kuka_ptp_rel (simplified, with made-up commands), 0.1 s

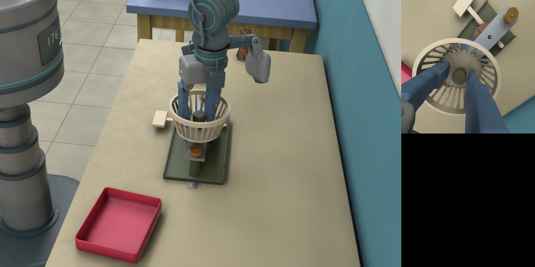R joints 24 54 89 1 37 38, 589 -249 117, 0 1 -100, 89 46 0, 39. Torso joints 256. Camera 656 -1173 771, -7 80 -60, 99 12 5

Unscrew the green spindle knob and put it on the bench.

PTP_REL {A1 0.32, A2 0.12, A3 -0.33, A4 0.02, A5 0.22, A6 12.44}
